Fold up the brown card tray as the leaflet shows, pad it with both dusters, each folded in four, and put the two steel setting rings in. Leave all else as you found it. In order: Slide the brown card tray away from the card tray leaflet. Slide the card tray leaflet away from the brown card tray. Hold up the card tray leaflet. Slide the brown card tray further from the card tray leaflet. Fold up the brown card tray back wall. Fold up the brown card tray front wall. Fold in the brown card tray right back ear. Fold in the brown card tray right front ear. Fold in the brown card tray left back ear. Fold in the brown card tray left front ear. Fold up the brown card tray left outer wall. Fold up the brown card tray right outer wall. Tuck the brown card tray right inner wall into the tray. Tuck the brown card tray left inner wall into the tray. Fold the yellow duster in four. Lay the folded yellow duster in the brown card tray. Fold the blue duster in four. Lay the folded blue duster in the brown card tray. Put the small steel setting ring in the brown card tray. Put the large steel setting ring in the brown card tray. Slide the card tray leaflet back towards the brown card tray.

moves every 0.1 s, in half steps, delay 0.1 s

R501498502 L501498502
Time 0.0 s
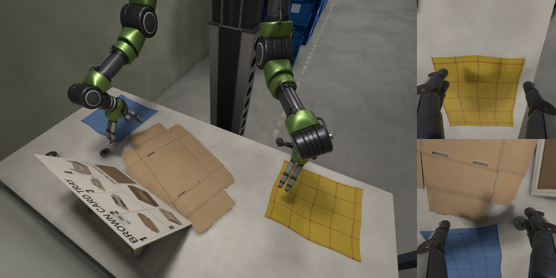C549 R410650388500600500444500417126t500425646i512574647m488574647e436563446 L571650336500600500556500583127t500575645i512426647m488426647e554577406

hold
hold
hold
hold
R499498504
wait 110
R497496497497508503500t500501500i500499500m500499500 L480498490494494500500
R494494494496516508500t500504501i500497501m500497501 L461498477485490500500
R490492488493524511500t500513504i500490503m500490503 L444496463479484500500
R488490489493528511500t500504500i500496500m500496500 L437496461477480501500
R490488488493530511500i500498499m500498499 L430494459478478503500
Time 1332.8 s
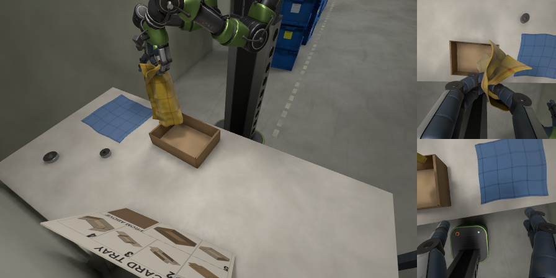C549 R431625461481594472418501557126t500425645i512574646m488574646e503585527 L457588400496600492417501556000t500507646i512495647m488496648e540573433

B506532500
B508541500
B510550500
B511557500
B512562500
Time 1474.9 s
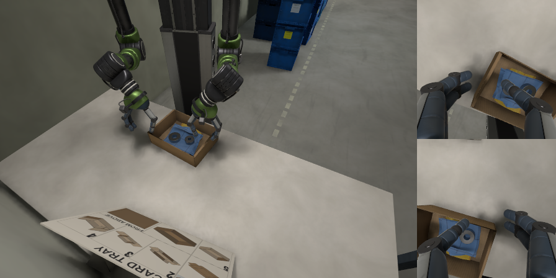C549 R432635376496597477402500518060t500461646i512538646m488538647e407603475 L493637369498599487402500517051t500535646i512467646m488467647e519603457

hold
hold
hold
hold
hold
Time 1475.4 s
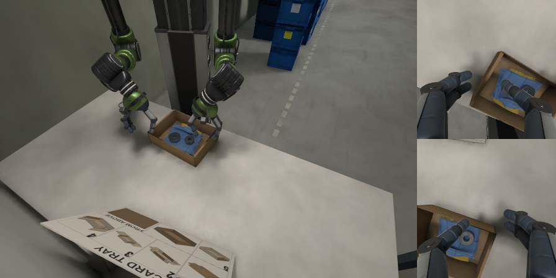C549 R433635375496597476401500516060t500461646i512538646m488538647e405603474 L495637370498599486401500515051t500535646i512467646m488467647e517603458

hold
hold
hold
R503498501
hold
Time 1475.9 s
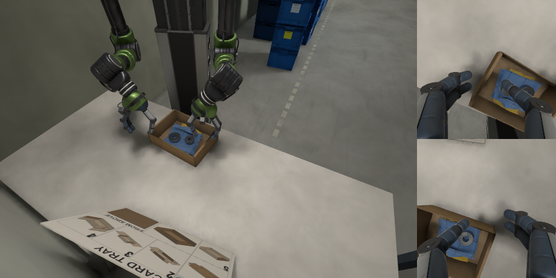C549 R432635375496597476401500516060t500461646i512538646m488538647e405603474 L494637370498599487401500516051t500535646i512467646m488467647e517603458

hold
hold
R496500501
R485500492495496497500
R474500483490492495500
R466500477486490494500
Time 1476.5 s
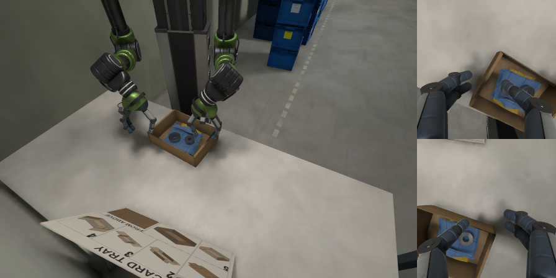C549 R431635374497597474401501514060t500461646i512538646m488538647e405603474 L494637370498599486401500516051t500535646i512467646m488467647e517603458

R462500474485490492500
R462500472485490492500
R464500472485490492500
R466502471484490495500
R468502470484490495500
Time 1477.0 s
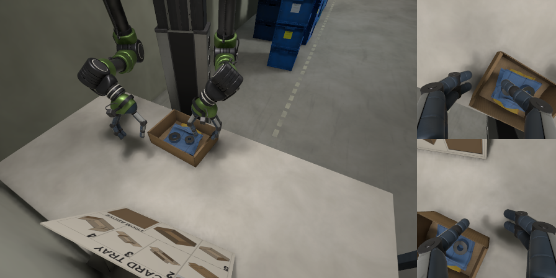C549 R423635367505593464401508506060t500461646i512538646m488538647e408603472 L494637370498599486401500516051t500535646i512467646m488467647e517603458

R467502468483490493500
R467502468485488492500
R469502468485488492500
R471502467486490494500
R471504467486490494500
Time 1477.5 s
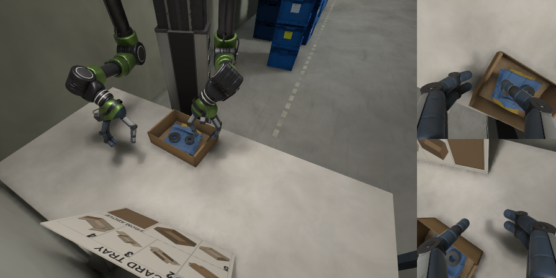C549 R417636360514588454401514496060t500461646i512538646m488538647e410604467 L494637370498599486401500516051t500535646i512467646m488467647e517603458

R471504467486490494500
R471502467483490493500
R471504467485490492500
R473504467485490492500
R473504467486490494500
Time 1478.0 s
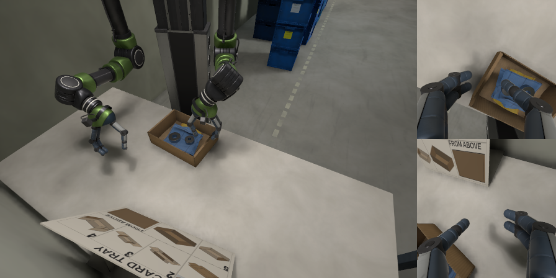C549 R411637352523581446403519487060t500461646i512538646m488538647e408604460 L494637370498599486401500516051t500535646i512467646m488467647e517603458

R473504467486490494500
R473504467486490494500
R474506464486490494500
R476506464486490494500
R479508460486490494500
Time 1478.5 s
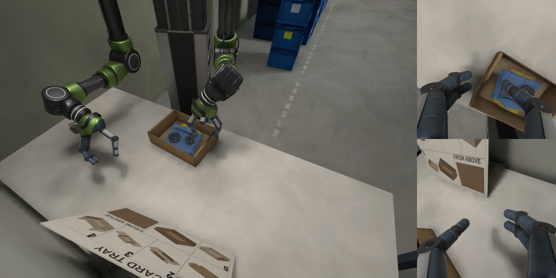C549 R405638344531573440405522477060t500461646i512538646m488538647e405604451 L494637370498599486401500516051t500535646i512467646m488467647e517603458

R483508459487490493500
R486510456487492493500
R488512456488492495500
R491514452488492495500
R494516449488492495500
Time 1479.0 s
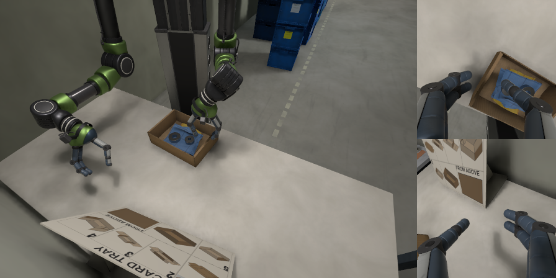C549 R402640334539566435408523468060t500461646i512538646m488538647e400603441 L494637370498599486401500516051t500535646i512467646m488467647e517603458

R498516448487492493500
R500518446487492493500
R500518446487492493500
R501518445487492493500
R505520444488490495500
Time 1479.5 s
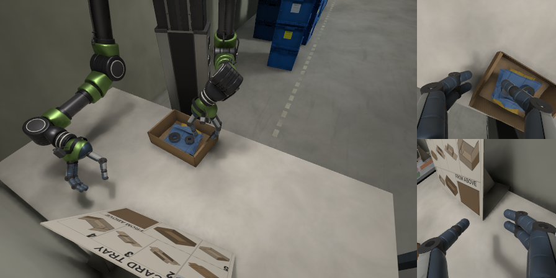C549 R401644321547557432412525460060t500461646i512538646m488538647e394599428 L494637370498599486401500516051t500535646i512467646m488467647e517603458

R507522441486490496500
R507522441488490495500
R505520444488492495500
R505512463492496496500
R503504482
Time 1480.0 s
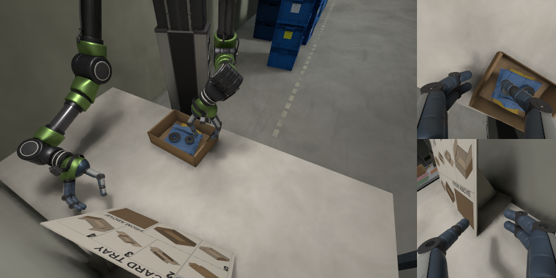C549 R403649308554549431416524452060t500461646i512538646m488538647e388590410 L494637370498599486401500516051t500535646i512467646m488467647e517603458

hold
hold
hold
R510500499t500501500i500499500m500499500
R520504496t500504500i500497500m500497500
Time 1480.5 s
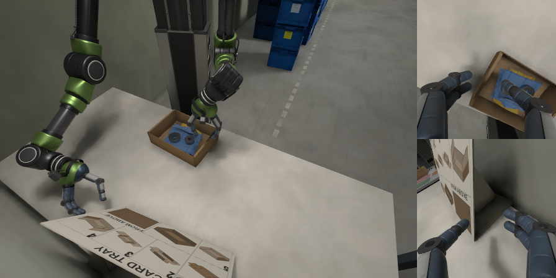C549 R403649307554548431416524451060t500461646i512538646m488538647e388589409 L494637370498599486401500516051t500535646i512467646m488467647e517603458

R529506493t500502500i500498500
R533506492t500503500i500497500m500497500
R537506490t500501500
R541508489t500504500i500498500m500498500
R543508489t500502500i500498500m500498500
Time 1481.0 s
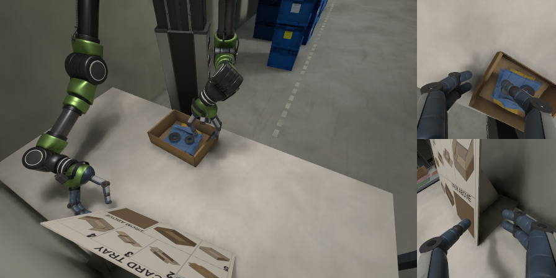C549 R410651305554548431416525451054t500464646i512535646m488535647e390589408 L494637370498599486401500516051t500535646i512467646m488467647e517603458

R543508489t500504500i500497500m500497500
R543508489t500501500i500498500m500498500
R539506490t500504499i500498500m500497499
R535506491500502500500t500501500m500498500
R527504493m500499500
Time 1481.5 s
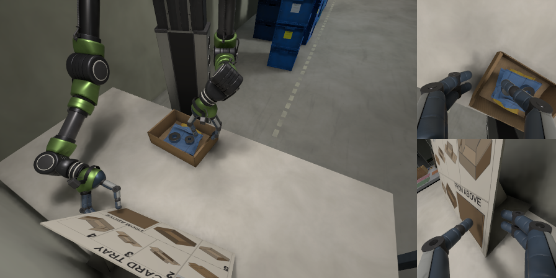C549 R419653302554548431416525452046t500469645i512532646m488532646e394588405 L494637370498599487401500516051t500535646i512467646m488467647e517603458

R518504496t500499500i500499500
hold
hold
Rt500503500i500496500m500497500
Ri500498500m500498500
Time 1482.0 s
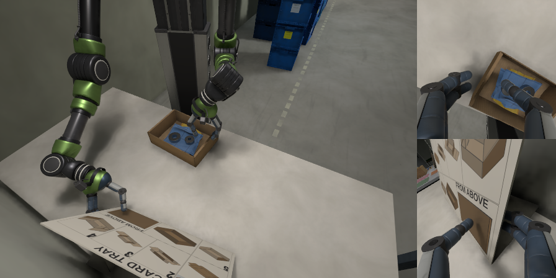C549 R422654301553548430416525452045t500469645i512531647m488531647e394587404 L494637370498599486401500516051t500535646i512467646m488467647e517603458

Ri500497500m500497500
Rt500503500i500498500
Rt500503500i500497500m500497500
Ri500498500m500498500
Rt500505499i500496499m500496499
Rt500501500i500499500m500499500
Rt500504499i500497499m500497499
Rt500502501i500496501m500496501
hold
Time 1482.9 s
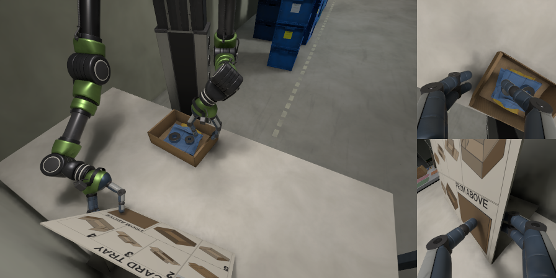C549 R422654301553548430416525452031t500476645i512525646m488525646e394587404 L494637370498599486401500516051t500535646i512467646m488467647e517603458

Rt500502500i500499500m500499500
Rt500503500i500497500m500497500
Rt500502499i500498499m500498499
Rt500505499i500495499m500495499
Rt500501500i500499500m500499500
Rt500503500i500498500m500498500
Rt500499501i500499501m500499501
Rt500502500i500498500m500498500
Ri500498500m500498500
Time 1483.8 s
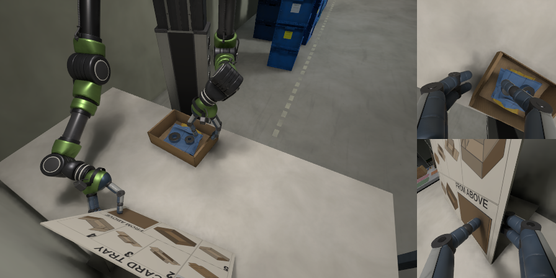C549 R422654301553548430416525452018t500483645i512517646m488517646e394587404 L494637370498599486401500516051t500535646i512467646m488467647e517603458

hold
Rt500505499i500496499m500496499
Rt500508497i500494498m500494498
Rt500504498i500497499m500497499
Rt500503499i500498500m500498500
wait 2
Rt500503500m500499500
R501498502i500499500
hold
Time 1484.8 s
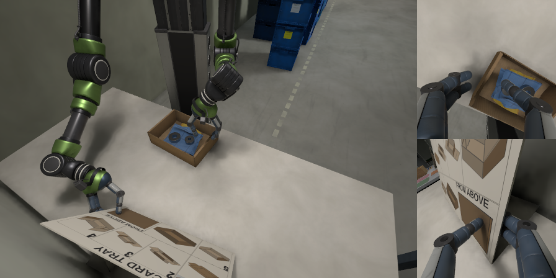C549 R422654301553548430416525452009t500486644i512512645m488512645e394587404 L494637370498599486401500516051t500535646i512467646m488467647e517603458

Rt500504499i500499500m500499500
Ri500499500
Ri500499500m500499500
Ri500499500m500499500
hold
Rt500504499i500499500m500499500
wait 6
R495498506
R492498513498502501500
R488498521498504501500t500504499i500499500m500499500
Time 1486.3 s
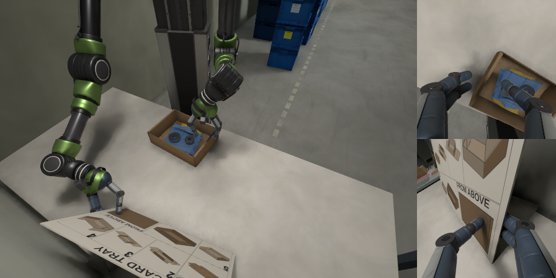C549 R421653302553548430416525452005t500488645i512510646m488510645e394588406 L494637370498599486401500516051t500535646i512467646m488467647e517603458

R487500525500504500500t500504499
R486500528500504500500t500504499i500496499m500497499
R486500530500504500500t500505498i500495498m500495498
R485500532500504500500t500505498i500494498m500494498
R483498533500504500500
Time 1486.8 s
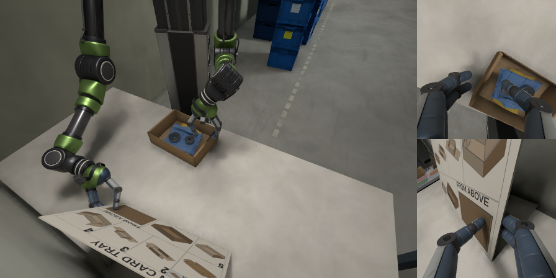C549 R418653307551548429414524455003t500490644i512510646m488510646e395593414 L494637370498599486401500516051t500535646i512467646m488467647e517603458

R482498535500506500500t500505498
R482498535
R482498537500506500500
R480498536498506501500
R479498538498506501500
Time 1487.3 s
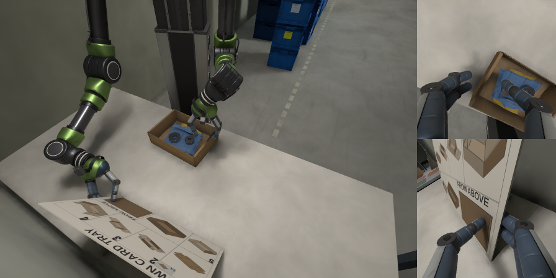C549 R415653313549548427413524457002t500490644i512510646m488510646e396597422 L494637370498599487401500516051t500535646i512467646m488467647e517603458

R479500540500506500500
R479498540500506500500
R479498540500506500500
R479500540500506500500
R479500538500506500500
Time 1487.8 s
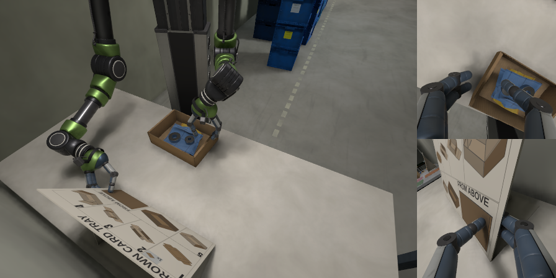C549 R409653322545548425411524462002t500490644i512510646m488509646e398601434 L494637370498599487401500516051t500535646i512467646m488467647e517603458

R479498538500506500500
R479498540498506501500
R479498540499506503500
R480500538501506502500
R480500536500506500500
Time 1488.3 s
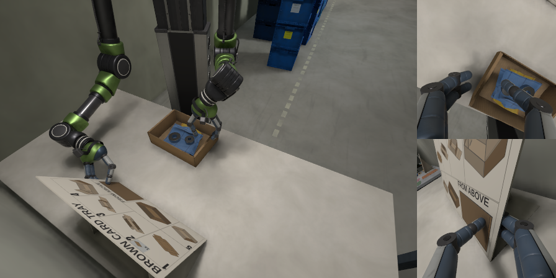C549 R404653330542548423409524466002t500490644i512510646m488509646e400603442 L494637370498599487401500516051t500535646i512467646m488467647e517603458

R482500535500506500500
R482498535
R484498535500504500500
R483498533500504500500
R484500530500506500500i500494498
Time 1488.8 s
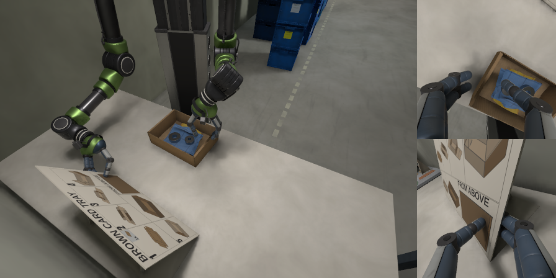C549 R400653338539548421408524469002t500490644i512510646m488509646e402604448 L494637370498599487401500516051t500535646i512467646m488467647e517603458

R486498528
R487500525500504500500
R488498523501504502500
R490500520
hold
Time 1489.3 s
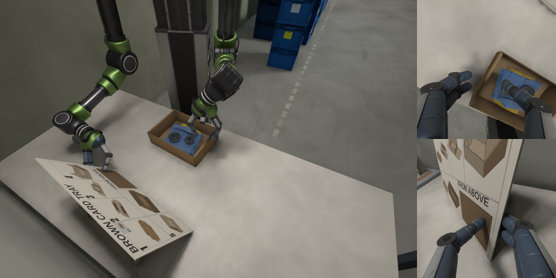C549 R397653343536548420407524472002t500490644i512509646m488509646e404604452 L494637370498599487401500516051t500535646i512467646m488467647e517603458

R496500508
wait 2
R501498502
hold
Rt500504499i500496498
Rt500501500i500498500m500499500
Rt500499500i500501500m500501500
Rt500498500i500502500m500502500
Rt500497500i500503500m500503500
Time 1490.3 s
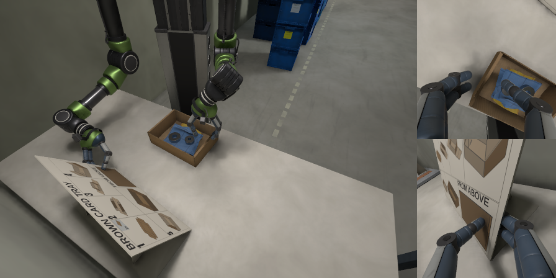C549 R396653344536549420407523473006t500488644i512511646m488511646e404604453 L494637370498599486401500516051t500535646i512467646m488467647e517603458

Rt500496500i500504500m500504500
Rt500493500i500506500m500506500
Rt500495501i500505500
Rt500496501m500504500
Ri500502500
Rt500495500i500505500m500505500
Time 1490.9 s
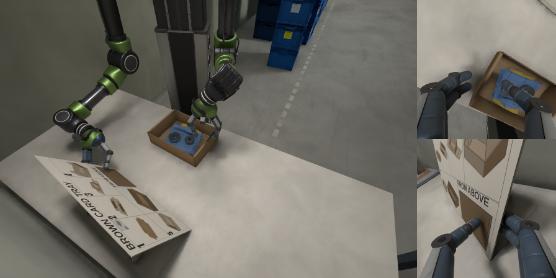C549 R396653344536549420407523473019t500481645i512518646m488518646e404604453 L494637370498599486401500516051t500535646i512467646m488467647e517603458

Rt500493500i500507500m500507500
hold
hold
Rt500496500i500504500m500504500
Rt500494500i500506500m500506500
hold
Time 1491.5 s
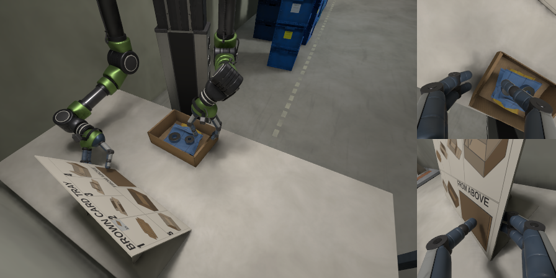C549 R396653344536549420407523473036t500473645i512526646m488526646e404604453 L494637370498599486401500516051t500535646i512467646m488467647e517603458

hold
R497498503t500497500i500504500m500504500
R482498510t500497500
R466496517498502501500
R453494523
